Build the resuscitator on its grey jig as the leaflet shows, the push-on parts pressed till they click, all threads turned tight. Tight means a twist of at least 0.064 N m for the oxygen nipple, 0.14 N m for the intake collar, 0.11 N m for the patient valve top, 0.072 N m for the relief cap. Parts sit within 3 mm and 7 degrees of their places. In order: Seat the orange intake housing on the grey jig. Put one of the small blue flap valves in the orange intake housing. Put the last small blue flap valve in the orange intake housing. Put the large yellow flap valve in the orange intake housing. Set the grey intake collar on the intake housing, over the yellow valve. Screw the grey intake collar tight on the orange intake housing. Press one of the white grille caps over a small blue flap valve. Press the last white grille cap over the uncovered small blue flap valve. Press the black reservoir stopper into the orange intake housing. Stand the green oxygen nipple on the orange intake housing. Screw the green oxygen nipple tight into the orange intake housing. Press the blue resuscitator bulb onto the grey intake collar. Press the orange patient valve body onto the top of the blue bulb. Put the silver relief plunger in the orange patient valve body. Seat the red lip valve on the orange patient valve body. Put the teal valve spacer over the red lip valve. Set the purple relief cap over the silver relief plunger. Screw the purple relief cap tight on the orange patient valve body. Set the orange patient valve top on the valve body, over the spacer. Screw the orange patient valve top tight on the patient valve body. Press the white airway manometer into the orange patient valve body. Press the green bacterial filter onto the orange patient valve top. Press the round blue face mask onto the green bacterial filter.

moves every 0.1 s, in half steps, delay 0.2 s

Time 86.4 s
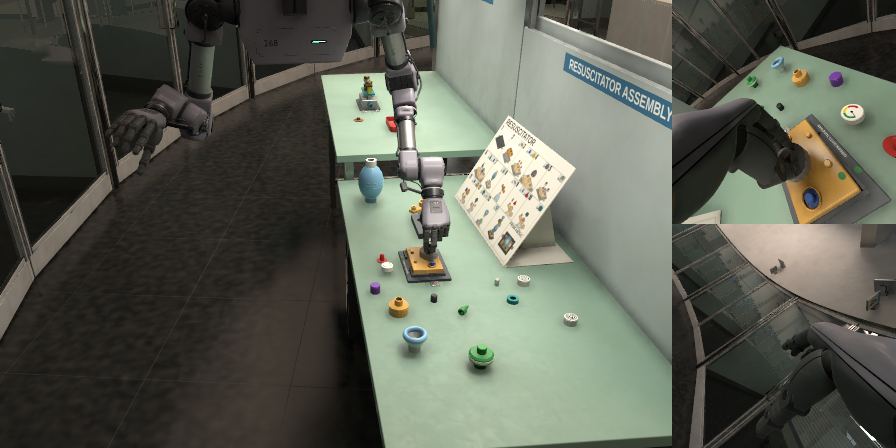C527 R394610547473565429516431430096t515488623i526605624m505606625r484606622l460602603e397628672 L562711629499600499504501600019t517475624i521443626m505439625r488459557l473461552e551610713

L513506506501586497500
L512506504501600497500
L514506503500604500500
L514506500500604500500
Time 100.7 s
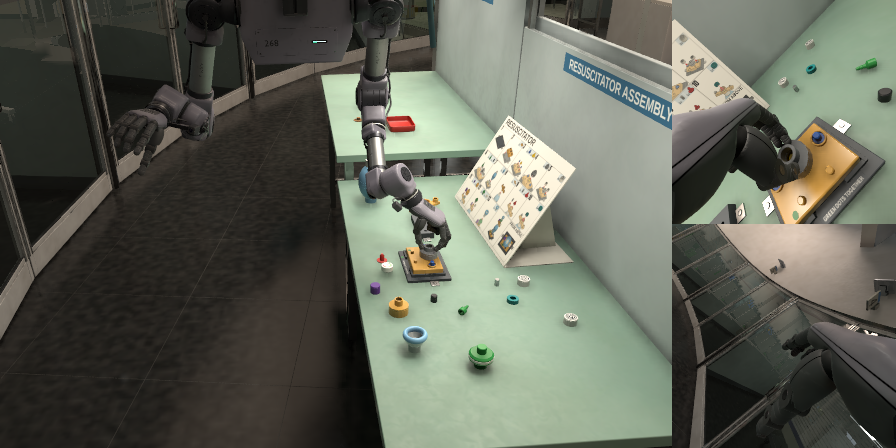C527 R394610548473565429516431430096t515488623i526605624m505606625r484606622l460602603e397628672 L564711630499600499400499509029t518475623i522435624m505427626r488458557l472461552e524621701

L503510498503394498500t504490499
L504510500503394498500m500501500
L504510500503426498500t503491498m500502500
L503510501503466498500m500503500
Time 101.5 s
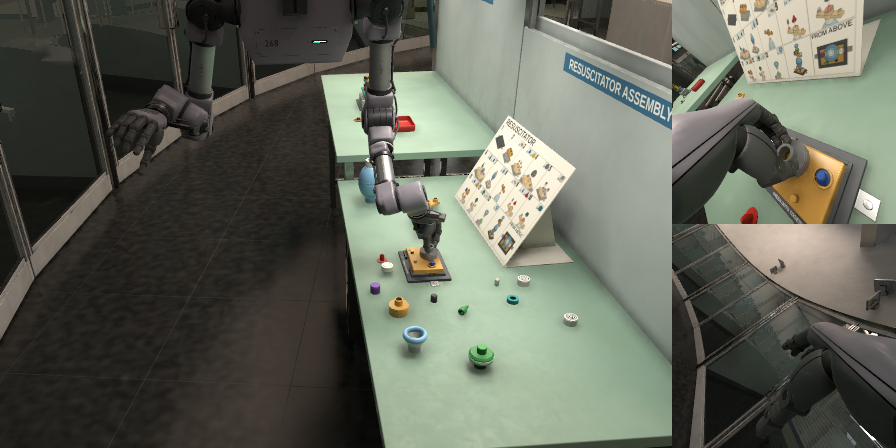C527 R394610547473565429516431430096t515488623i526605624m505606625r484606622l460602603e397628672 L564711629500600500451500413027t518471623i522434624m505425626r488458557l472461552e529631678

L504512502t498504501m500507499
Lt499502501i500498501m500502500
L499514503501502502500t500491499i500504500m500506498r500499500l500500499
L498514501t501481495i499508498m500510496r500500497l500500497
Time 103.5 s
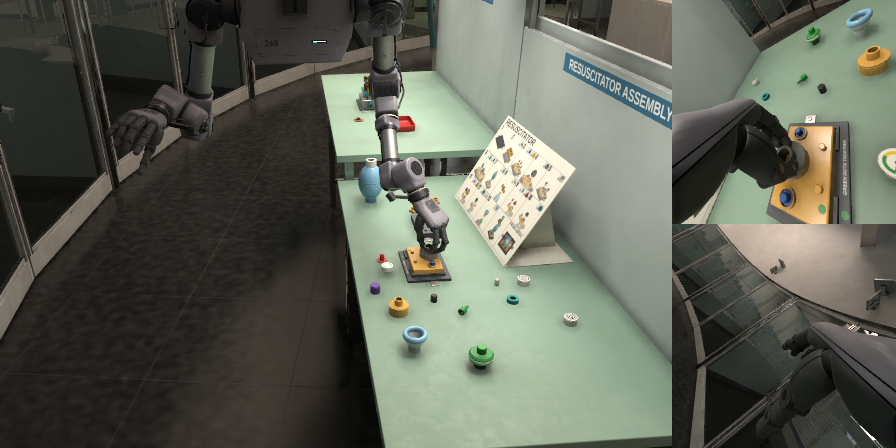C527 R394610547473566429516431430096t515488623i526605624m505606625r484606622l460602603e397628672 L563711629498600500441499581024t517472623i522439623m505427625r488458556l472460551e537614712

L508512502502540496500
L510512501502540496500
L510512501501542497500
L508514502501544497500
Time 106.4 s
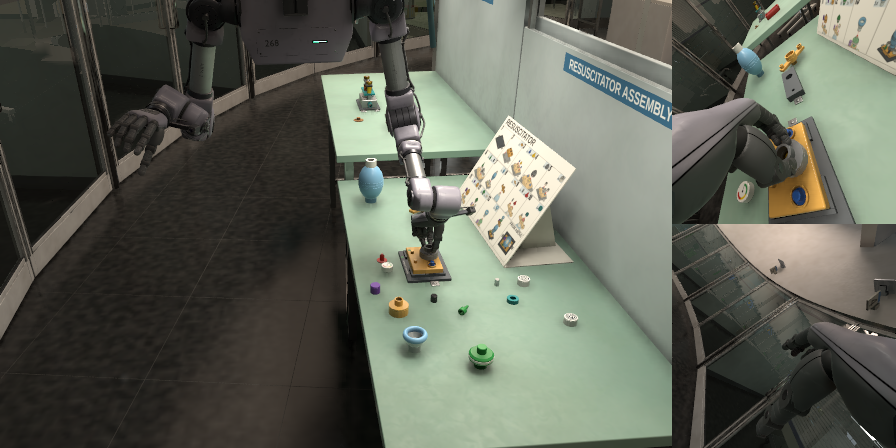C527 R394610547473566429516431430096t515488623i526605624m505606625r484606622l460602603e397628672 L565712630500600500528500404025t516469622i522435624m505424625r488457556l472460551e546630673

L497510502500486500500t500503501i500497501m500496501
L497510502501476502500t500511502i501490502m500492501r500501502l500501502
L497510502499448503500t500519502i502483502m500488500r500502506l501502505
L495512503498422501500t500527502i502476502m500490500r500503507l501502506
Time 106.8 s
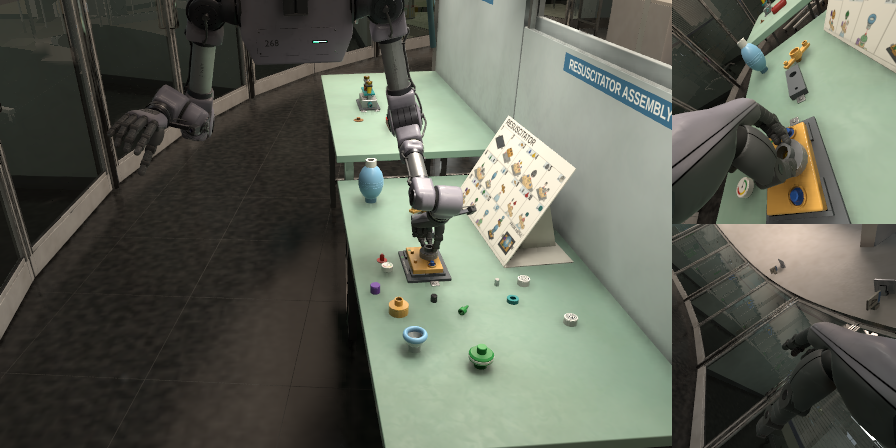C527 R394610547473566429516431430096t515488623i526605624m505606625r484606622l460602603e397628672 L565712630501600500535500406027t516470622i522435623m505421626r488457556l472460551e547630673

L495512503500410500500t499529501i503473501m500495500r500502506l500501505
L494512506501406502500t499509501i503473501m500499500r500501505l500500504
L492512510498406501500t499498500i503473500m500502500r500500503
L491512513498406501500t500493500i503474499m500503499
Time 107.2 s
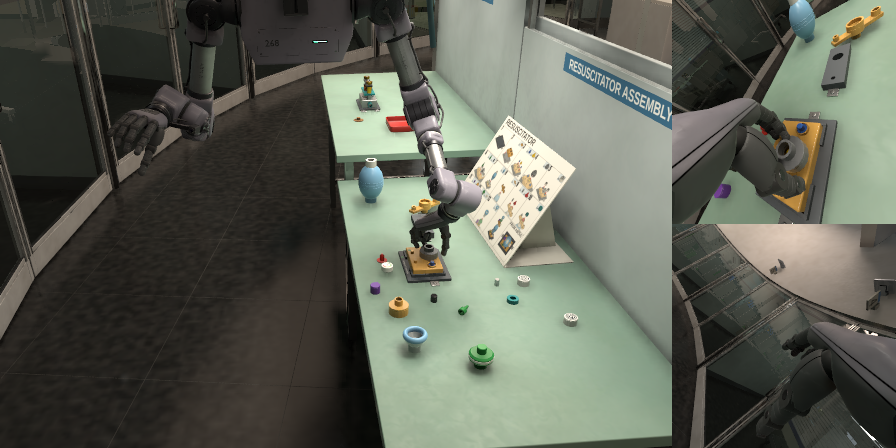C527 R395610547473565429516431430096t515488623i526605624m505606625r484606622l460602603e397628672 L565711629501600500580500440064t516497624i523425624m505411626r489460563l473462557e560625676

L490514511498406501500t500495500i502484499m500503500
L499502498497408499500i499509501m500503500r500500501
L502498496497408499500i499515502
L498500501497406499500i499513501
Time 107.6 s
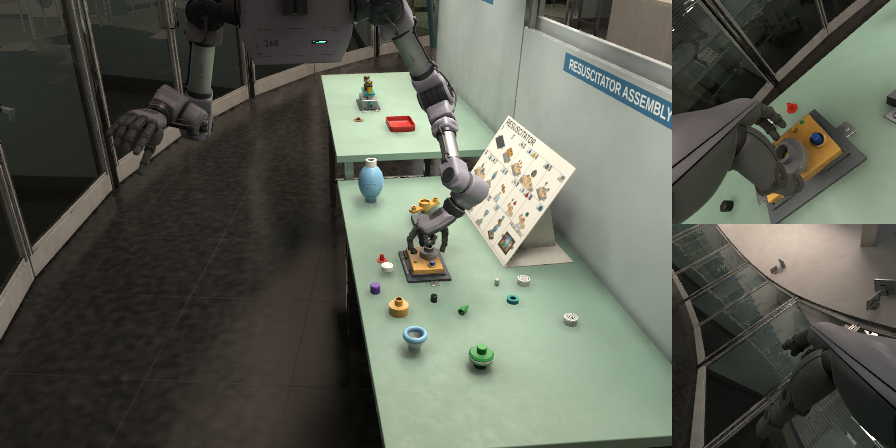C527 R394610547473566429516431430096t515488623i526605624m505606625r484606622l460602603e397628672 L564713630500600501600500506069t515491624i525400624m505414625r489460565l473462559e571617687

L498500501497406499500m500501500
L497500499497414499500
L498506501497446499500i500501500
L498512501
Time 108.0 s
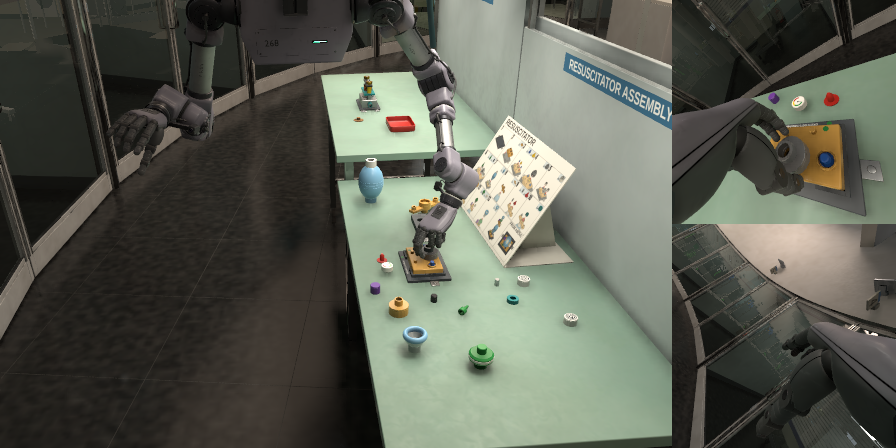C527 R394610547473566429516431430096t515488623i526605624m505606625r484606622l460602603e397628672 L564713630500600501572499569060t515491624i524415625m505415625r489460566l473462559e573609700

L502512499
L501510497
L500506500500500500500
hold
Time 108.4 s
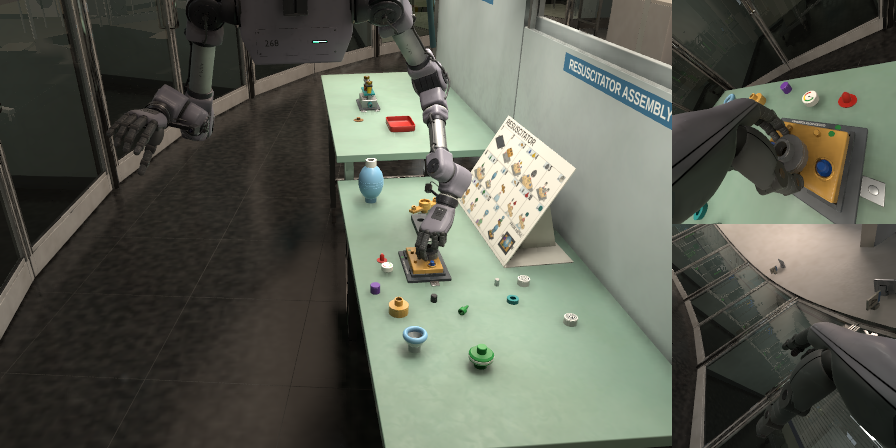C527 R394610547473566429516431430096t515488623i526605624m505606625r484606622l460602603e397628672 L564715630500600500561500579060t515491625i524416625m505416625r489460566l473462559e568609703

hold
hold
L497498499t500499500i500502500m500502500
Lt500496500i500505500m500505500
Lm500505500
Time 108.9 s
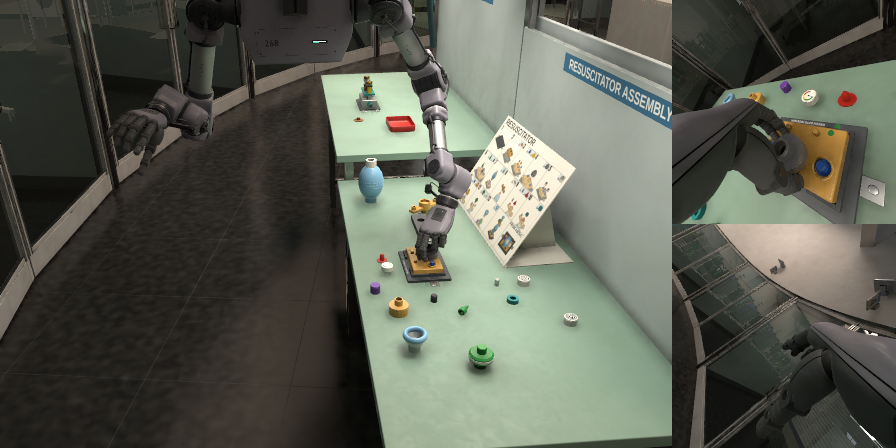C527 R394610547473566429516431430096t515488623i526605624m505606625r484606622l460602603e397628672 L564716630500600500561500579060t515491625i524416625m505416625r489460566l473462559e568610703

Lt500496500i500505500m500505500
Lt500496500i500505500m500505500
Lt500501500i500505500m500505500
L500500500500504500500i500499500m500502500
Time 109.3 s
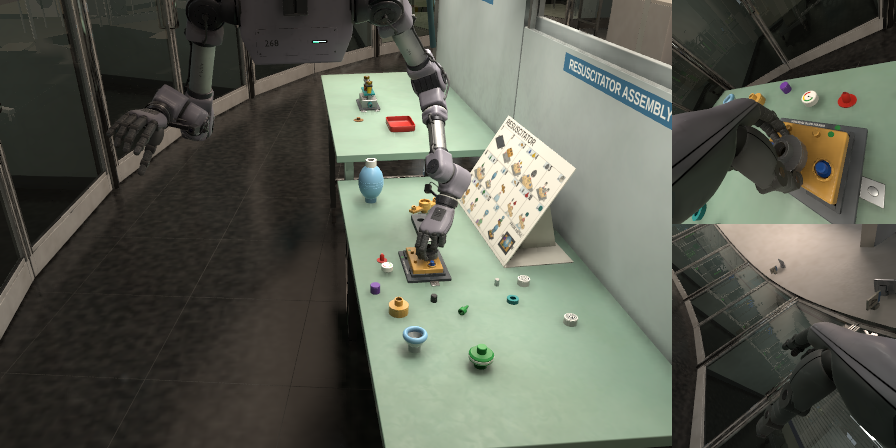C527 R394610547473566429516431430096t515488623i526605624m505606625r484606622l460602603e397628672 L563715630500600500561500579052t515487625i523421625m505421626r489460566l473462559e568609703

L500500500500526500500t500491499i500503500m500503499r500500499
L501500502500546500500t501481497i499507499m500506498r500500497l500500498
L501500502500536500500t501476496i499512498m500511497
Lm500512497r500500497l500500498
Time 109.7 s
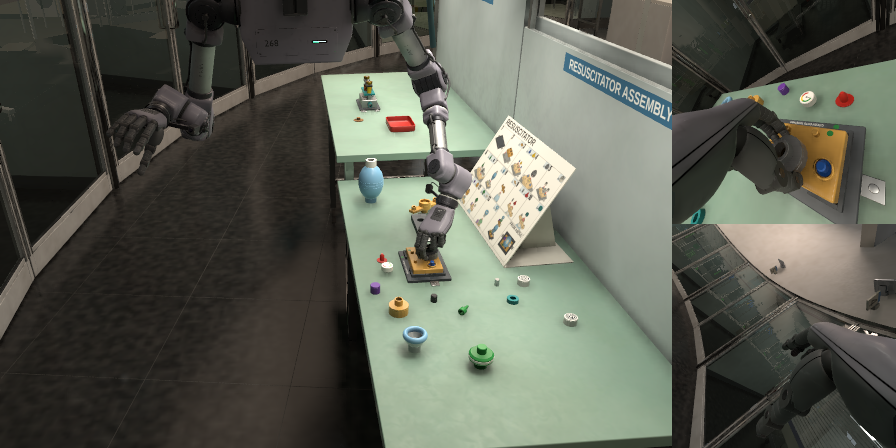C527 R394610547473566429516431430096t515488623i526605624m505606625r484606622l460602603e397628672 L563715630500600500567500574049t515487625i523422625m505423626r489460566l473462559e569610702

L498498501501502502500t501477496i499514498m500514497r500500497l500500498
Lr500500497l500500498
Lm500513496r500500497l500500498
Lt502476495r500499497l500500498
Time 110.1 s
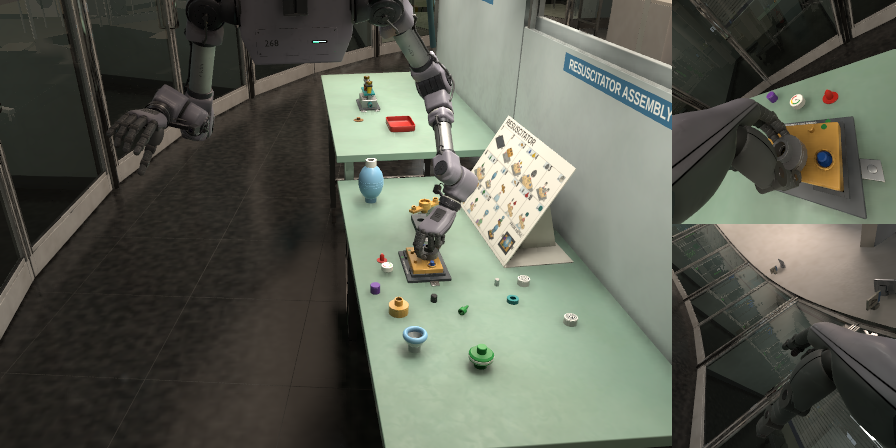C527 R394610547473566429516431430096t515488623i526605624m505606625r484606622l460602603e397628672 L563715630500600500578500563046t515485624i523423625m505424625r489460562l473462557e571610699

hold
L501500502500514500500r500499498l500499498
L501500502500540500500
L501500502500544500500t503476495r500499498l500499498
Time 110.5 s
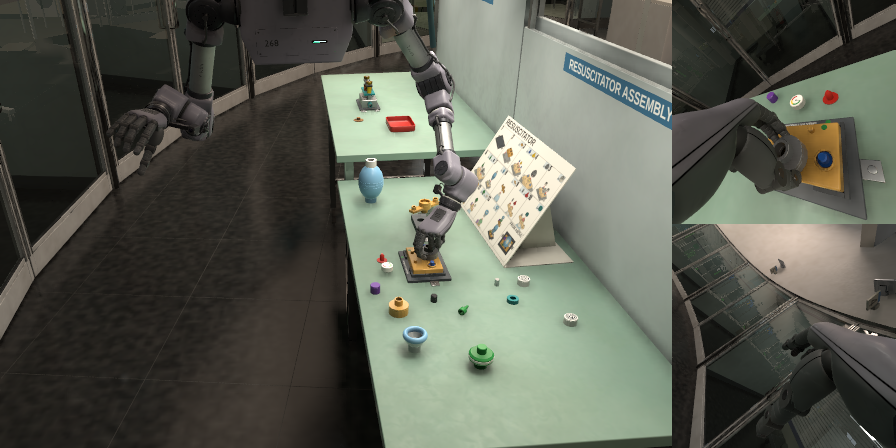C527 R394610547473565429516431430096t515488623i526605624m505606625r484606622l460602603e397628672 L563715630500600500578500563046t515485624i523424626m505425626r488459559l473462554e571610699

L501498502500524500500
hold
Lr500499499l500499499
hold
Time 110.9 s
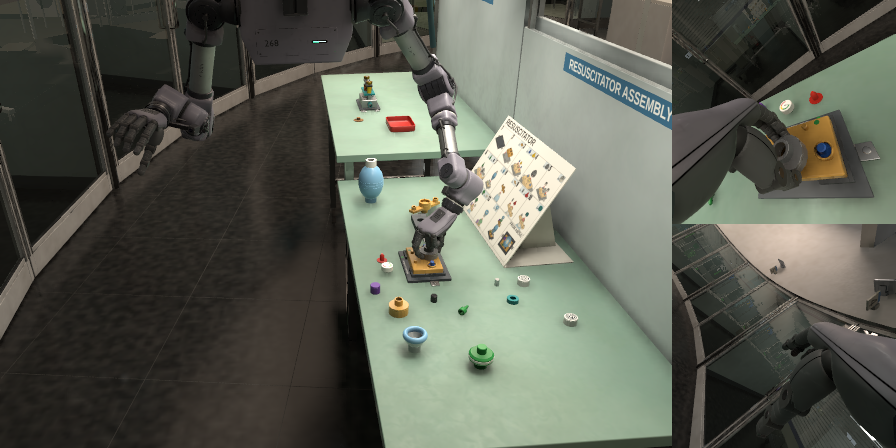C527 R394610547473565429516431430096t515488623i526605624m505606625r484606622l460602603e397628672 L563715630500600499591500542046t515485624i523424626m505425625r488458557l472461552e572612695

L501500502500514500500
L501500502500540500500
L501498502502544499500
L501498502502522499500
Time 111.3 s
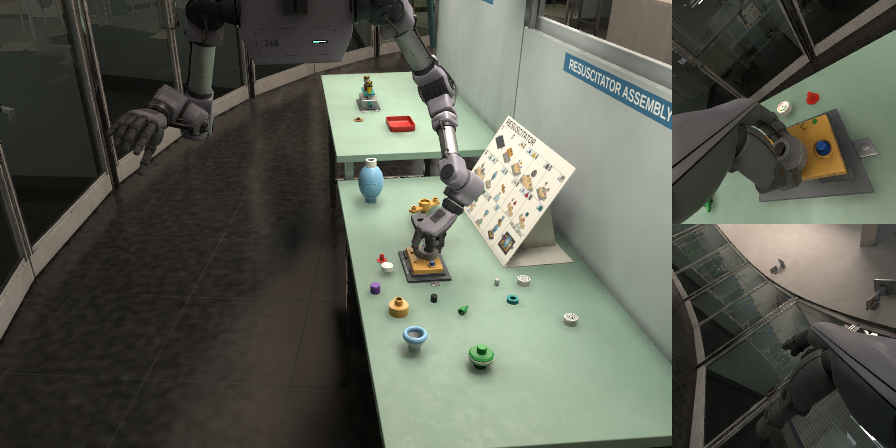C527 R394610547473565429516431430096t515488623i526605624m505606625r484606622l460602603e397628672 L563715630500600499594500534046t515485624i523424626m505425625r488457556l472460551e572613694

hold
hold
L502500503500528500500
L502500503500550500500
